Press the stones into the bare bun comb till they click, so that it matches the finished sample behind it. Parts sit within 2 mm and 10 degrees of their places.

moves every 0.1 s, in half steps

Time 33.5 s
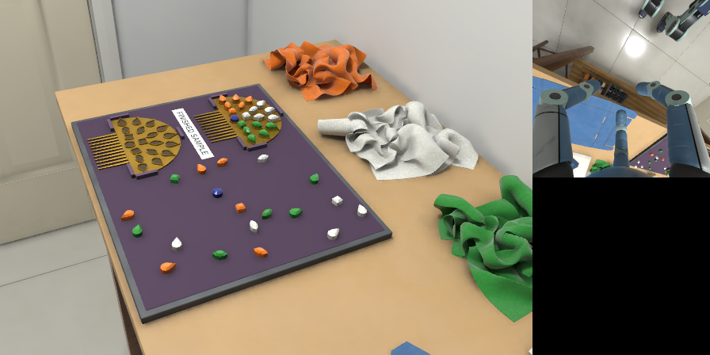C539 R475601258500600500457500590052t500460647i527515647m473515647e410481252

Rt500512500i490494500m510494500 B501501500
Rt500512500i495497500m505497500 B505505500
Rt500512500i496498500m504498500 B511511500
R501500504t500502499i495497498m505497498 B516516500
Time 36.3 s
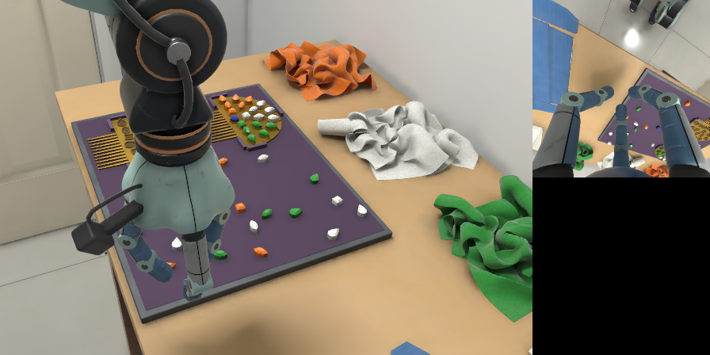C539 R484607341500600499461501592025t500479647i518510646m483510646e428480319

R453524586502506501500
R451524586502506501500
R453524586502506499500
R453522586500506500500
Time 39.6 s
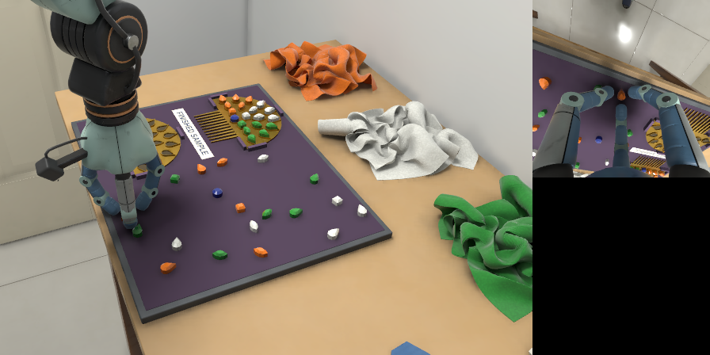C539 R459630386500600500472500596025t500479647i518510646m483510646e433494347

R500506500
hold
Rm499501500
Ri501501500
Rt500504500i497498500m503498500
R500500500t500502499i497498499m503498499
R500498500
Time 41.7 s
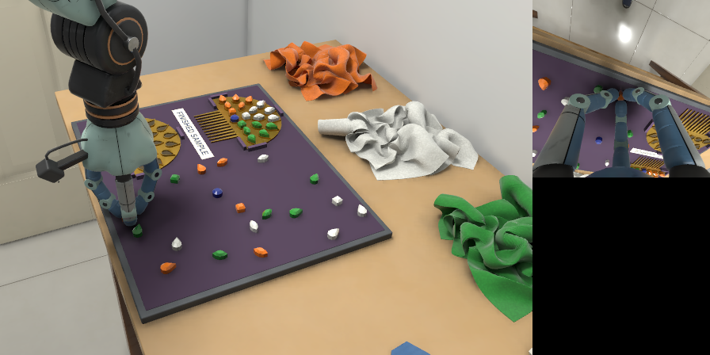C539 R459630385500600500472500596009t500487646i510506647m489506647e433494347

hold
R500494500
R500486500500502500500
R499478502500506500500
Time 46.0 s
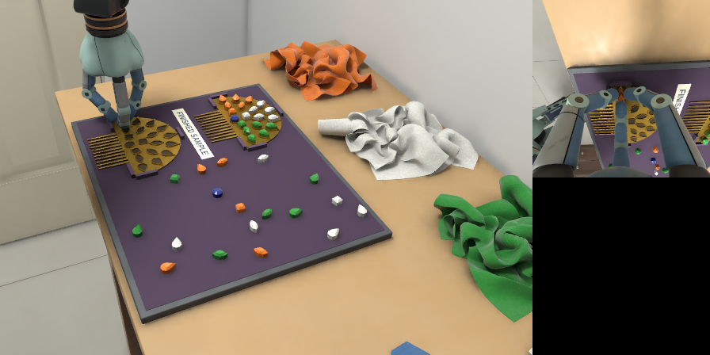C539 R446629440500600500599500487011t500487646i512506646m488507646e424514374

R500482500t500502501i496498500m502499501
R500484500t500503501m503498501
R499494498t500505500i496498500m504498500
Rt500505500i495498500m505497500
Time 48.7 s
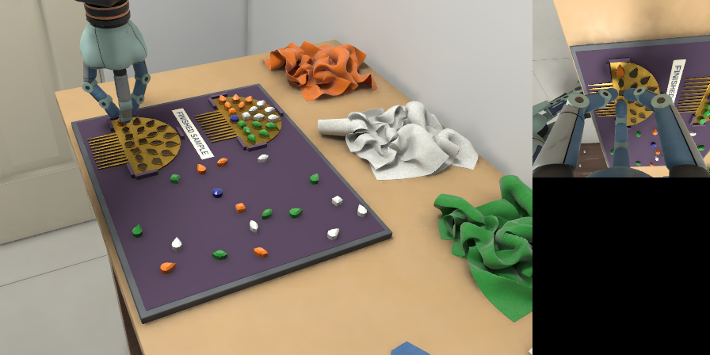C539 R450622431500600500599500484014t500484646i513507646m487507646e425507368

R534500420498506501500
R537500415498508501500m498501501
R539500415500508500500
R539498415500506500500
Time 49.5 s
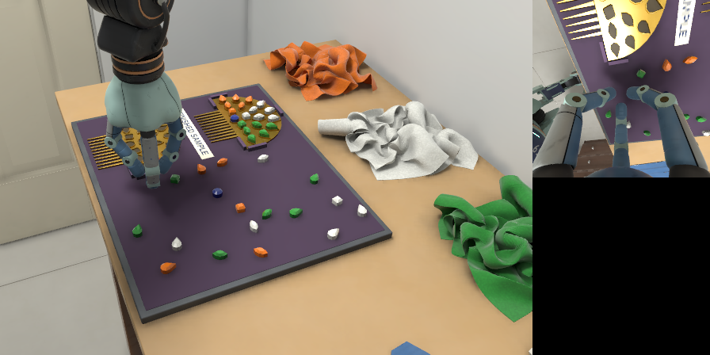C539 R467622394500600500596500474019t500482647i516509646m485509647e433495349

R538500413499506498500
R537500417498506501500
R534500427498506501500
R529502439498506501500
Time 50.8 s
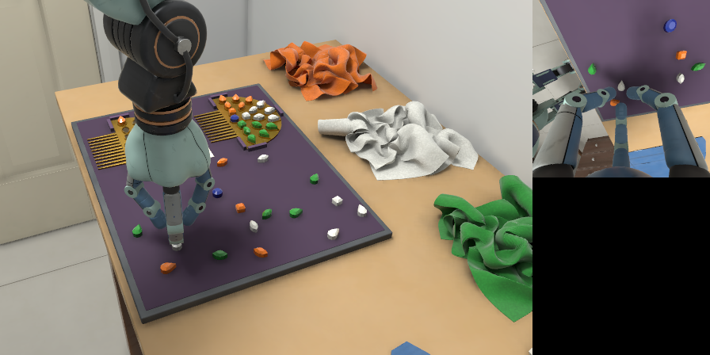C539 R477623372500600500595500468019t500482647i516509646m485509647e437491337

R502530499500510500500
R502532499500508500500
R500526500
R500518500
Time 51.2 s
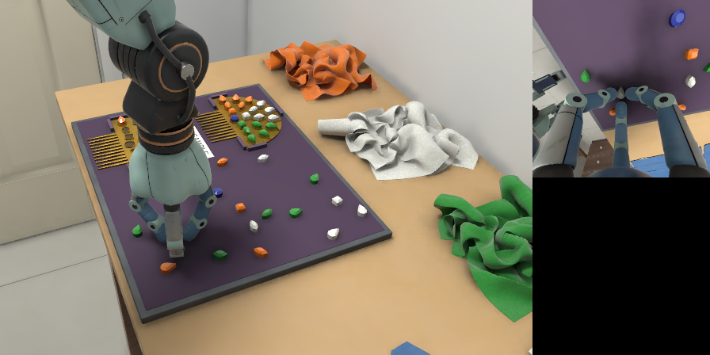C539 R477629372500600500593500463015t500484646i514508645m487507646e440494340

R500510500i499500500
R500506500
Rt500501500
hold
Rt500503501i498499501m503499501
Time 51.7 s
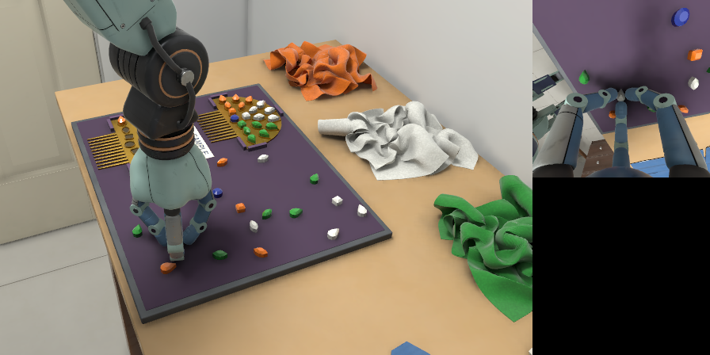C539 R477630372500600500593500463014t500485646i513508646m487507646e441495341

hold
Rt500503501i497498501m503498501
Rt500505500i496498500m505497500
Rt500500499i498499500m500500499
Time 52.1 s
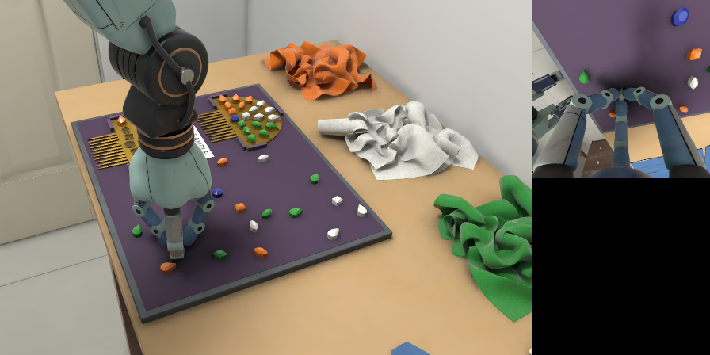C539 R477630372500600500593500463009t500488647i511507647m489506648e440495340

Rt500503498i497498498m504498497
hold
Rt500503499i498498498m504498498
Rm503498499
hold
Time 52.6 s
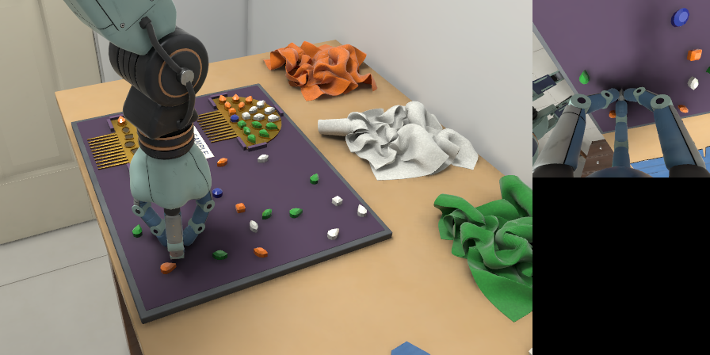C539 R477630372500600500593500463009t500488646i511507646m489506646e441495341

R500500500t500502499
hold
R500494500
R500486500
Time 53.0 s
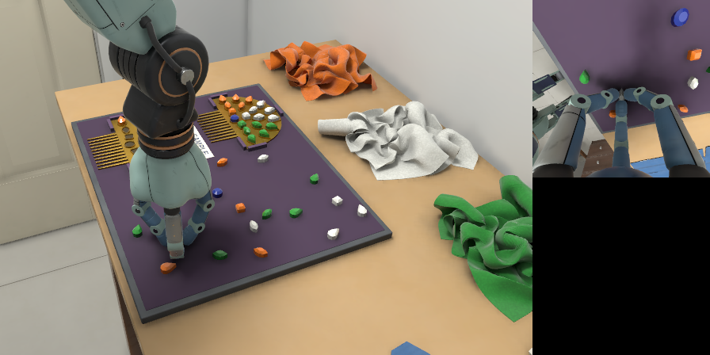C539 R477630372500600500593500463009t500487647i511507646m489506647e440495340

R499478504500504500500
R497472509500506500500
R496470522500510500500
R494474535501514502500
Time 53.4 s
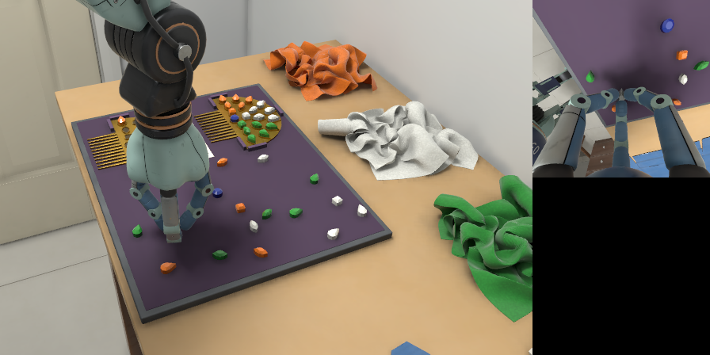C539 R476624375501600500591500459009t500487647i511507646m489506647e437492339

R487486554499522502500
R482496572500528500500
R481502587500534500500
R480500592500536500500
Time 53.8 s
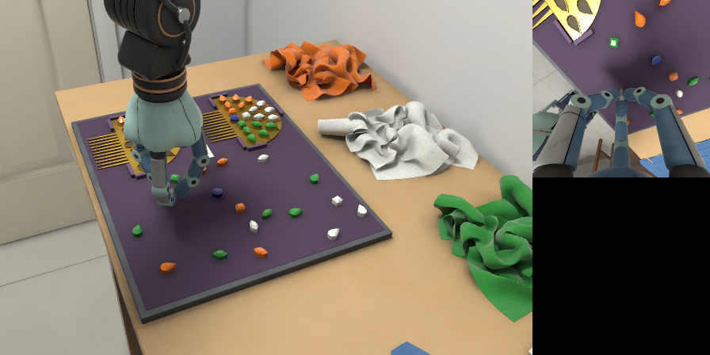C539 R473622389500600500581500441009t500487647i511507646m489506647e436495346

R479500594500536500500
R479500594502536499500
R480502592502536499500
R480502592502538499500
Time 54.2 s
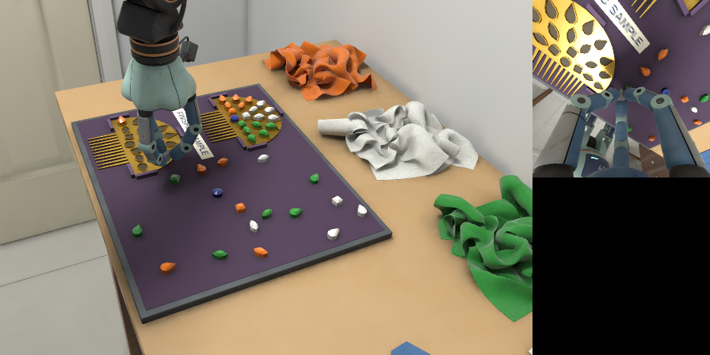C539 R468622410500600499562500421009t500487647i511507646m489506647e434501356

R479500594500538500500
R479502590500536500500
R481510581502532499500
R485516567502526499500
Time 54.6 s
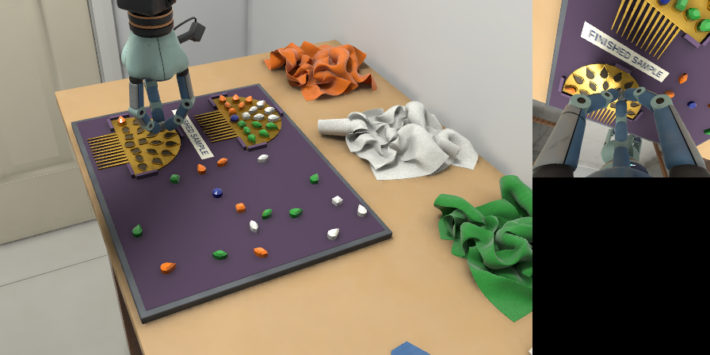C539 R464623430500600499538499407009t500487647i511507646m489506647e432510367

R489518547502518499500
R494516527502510499500
R497510511
hold
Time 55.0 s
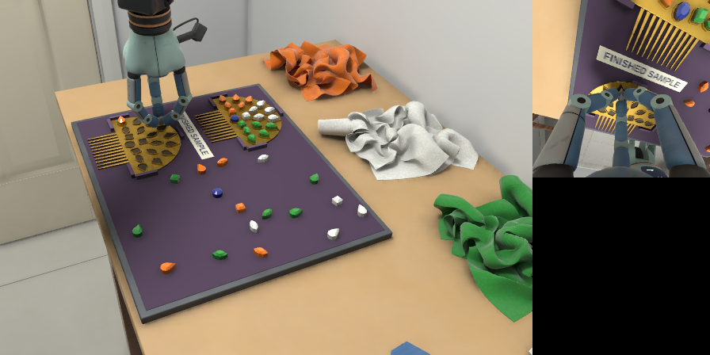C539 R462626437500600500529500404009t500487647i511507646m489506647e431516371

hold
hold
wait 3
R500504500
R498508501
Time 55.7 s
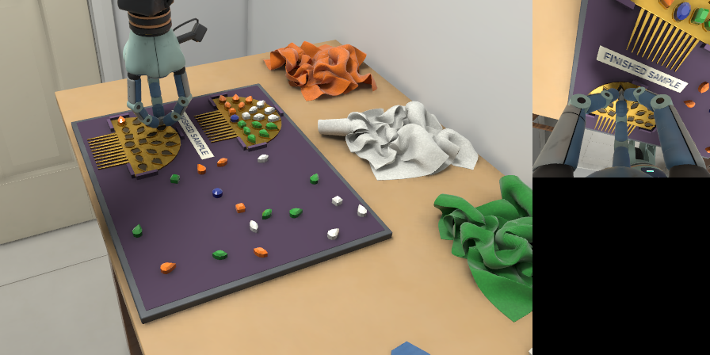C539 R462626437500600500529500404009t500487647i511507646m489506647e431516371

R498510501
R500510500
R500508500
R500504500t500502499i498499499m502498499
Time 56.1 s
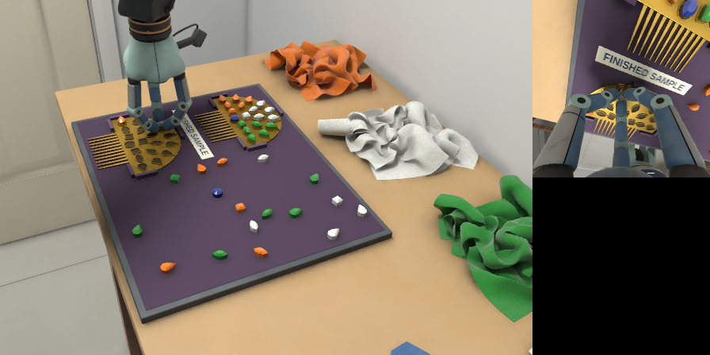C539 R462629437500600500529500404009t500487647i511507646m490506647e432517372

R500502500t500501500i499500500m501499500
Rt500499500i501501500m499501500
Rt500498500i502501500m498501500
hold
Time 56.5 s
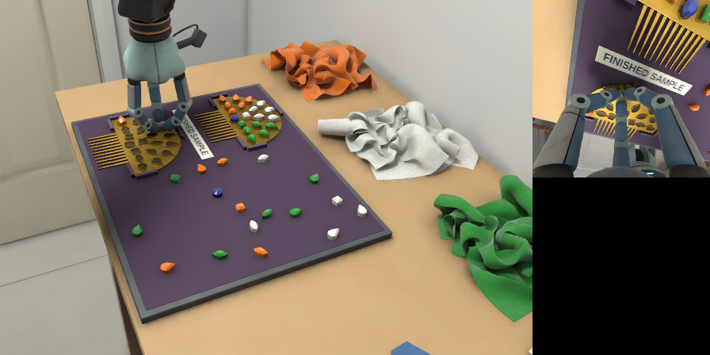C539 R462629437500600500529500404011t500486647i512507647m489506647e432517372

hold
Rt500499500m498501501
hold
Rm497502501
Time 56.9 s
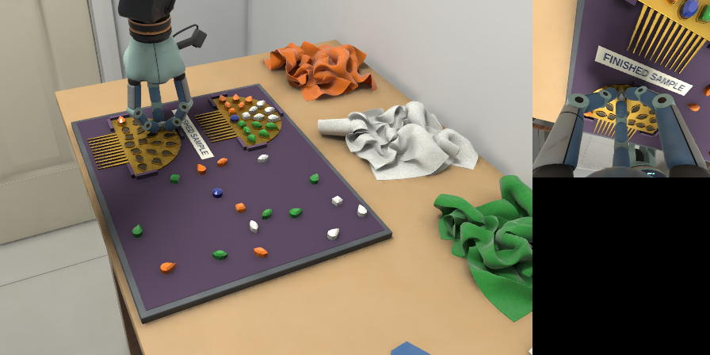C539 R462629437500600500529500404013t500485647i513508646m489506646e432517372

hold
Rm497502501
R500500500m497502501
R500492500
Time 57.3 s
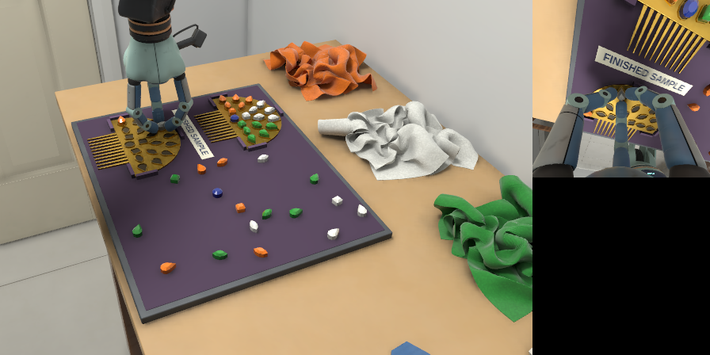C539 R462629437500600500529500404014t500485647i513508646m488507646e432517372

R500484500t500505500i496498500m502498501
R500486500m504497500
R500494500t500505500i496497500m505497500
Rt500505500i496497500m506497499
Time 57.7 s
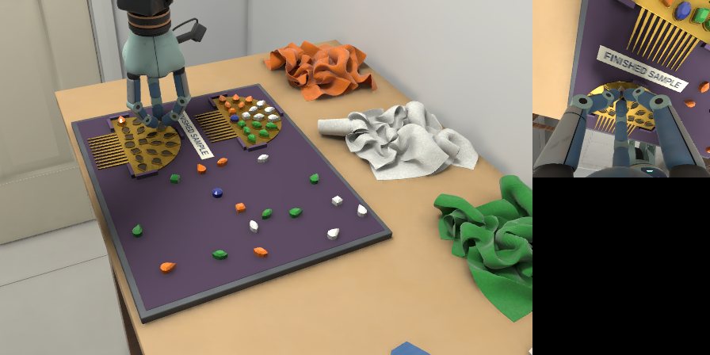C539 R462626437500600500529500404008t500489647i510506647m489506647e431516371

Rt500502499i498499499m503499499
R500502500t500499500i499500500m501500500
R500506500t500499500
R500510500t500499500
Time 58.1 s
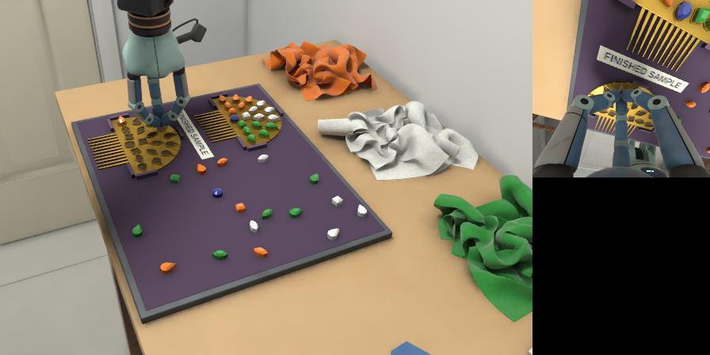C539 R462627437500600500529500404003t500490647i508505646m492505647e431516371

R500514500
R500514500
R500518500
R500520500
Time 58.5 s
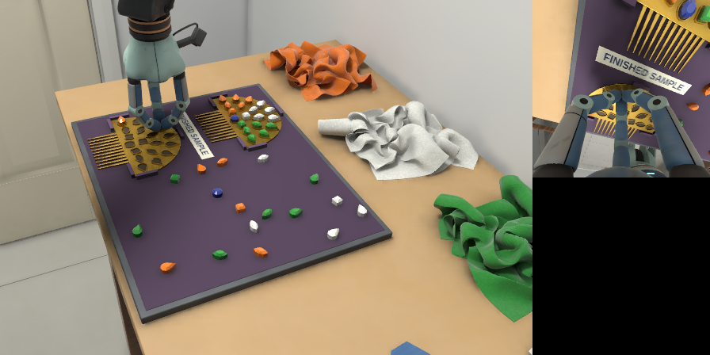C539 R462628437500600500529500404003t500491646i508506646m492505647e432517372

R500522500t500499501i501499501
R500524500
R500528500
Ri502499501m499499500
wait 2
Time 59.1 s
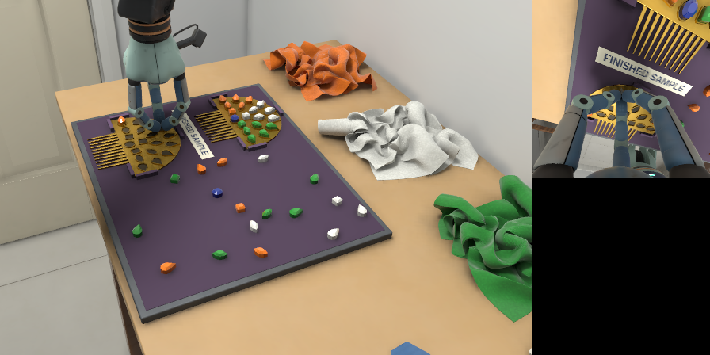C539 R462629437501600501529501404003t500491646i508506646m491505646e432517372

R500506500t500502500i498497499m503498499
R500488500t500504498i494495497m507496497
R500478500m506496497
R501470498t500503498i496497498m504498498
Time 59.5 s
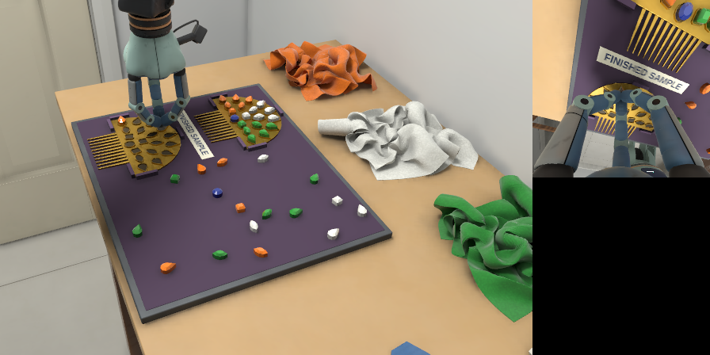C539 R462626437500600500529500404000t500492645i507504645m494504645e431516371

R513476488500490500500t500499500i500501500m499501500
R528484475501476502500t500492501i507505501m492505501
R546492459501460502500t500491501i509505501m491505501
R562496443500448500500m493504501
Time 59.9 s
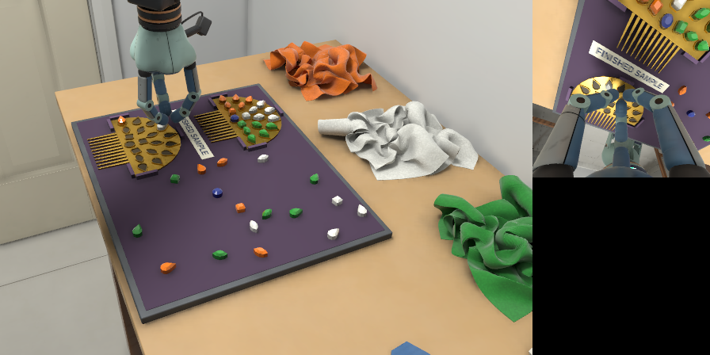C539 R468622432499600500546501411011t500486646i511507646m488507646e434512367

R572498434500438500500
R575500431500434500500
R577502430499432498500
R576500428499432498500
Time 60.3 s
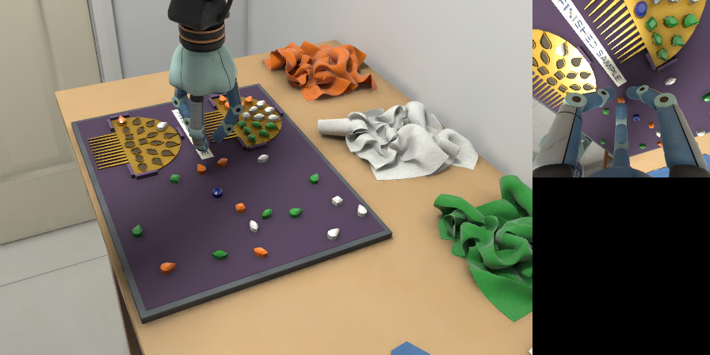C539 R482622419499600500578501438019t500482647i516509647m485509646e441510360

R577500430500432500500
R579500430498432501500
R577500430498432499500
R575500431499434498500
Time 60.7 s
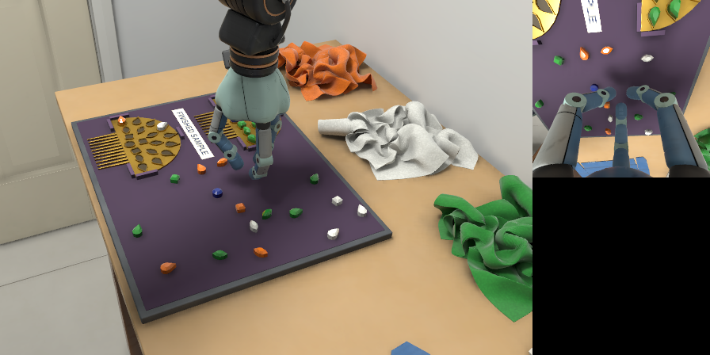C539 R501622401500600500600500491019t500482647i516509647m485509646e449511352

R567502438500440500500
R556502449500450500500
R538504465500466500500
R523502480499480498500
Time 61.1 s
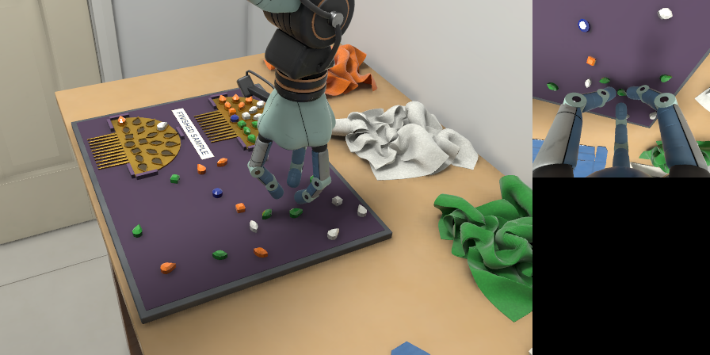C539 R514623390499600500596501528019t500482647i516509647m485509646e454513347

R510502491499490498500
hold
hold
hold
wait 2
